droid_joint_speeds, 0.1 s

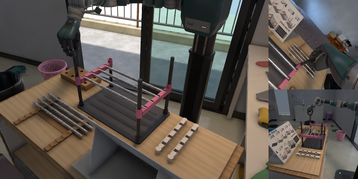R joints 85 60 -74 85 81 -64 10, 642 -297 1091, 0 1 -100, 96 27 1, 10, tips 15 32 125, 24 57 126, 6 57 125, -10 41 62, -21 39 57. Torso joints 738. Base. Camera 1190 453 1536, -65 -50 -58, -62 79 2

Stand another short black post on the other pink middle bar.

[0.00, 0.01, 0.00, 0.01, 0.00, 0.00, 0.01, 0.86, 0.000, 0.000, 0.000, 0.000, 0.011, 0.001, 0.000, 0.000, 0.000, 0.000, 0.000, 0.000, 0.000, 0.000, 0.000, 0.000, 0.000, 0.000, 0.00]
